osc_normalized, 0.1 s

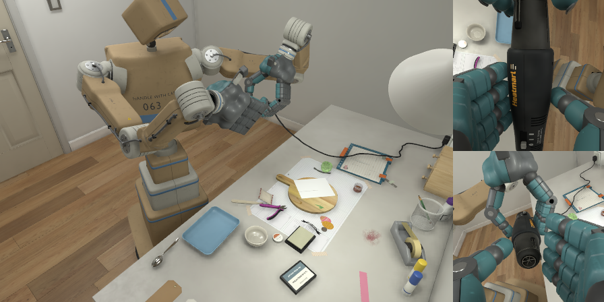R 497 169 1179, -45 79 -41, 87 28 -40, 48, tips 0 -38 180, 43 35 183, 14 35 183, -14 35 183, -43 35 183. L 423 270 1118, 4 -50 -87, -85 -48 23, 57, tips 0 45 180, 43 -38 184, 14 -38 184, -14 -38 184, -43 -38 184. Camera 1215 -252 1605, -72 36 -59, 44 90 0

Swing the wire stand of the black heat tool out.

[-0.004, -0.004, -0.011, 0.017, 0.008, 0.000, 0.39, 0.000, 0.000, 0.000, 0.000, 0.000, 0.000, 0.000, 0.000, 0.000, 0.000, 0.000, 0.000, 0.000, 0.000, 0.000, 0.000, 0.000, 0.000, 0.000, 0.000, 0.000, 0.46, 0.000, 0.000, 0.000, 0.000, 0.000, 0.000, 0.000, 0.000, 0.000, 0.000, 0.000, 0.000, 0.000, 0.000, 0.000]
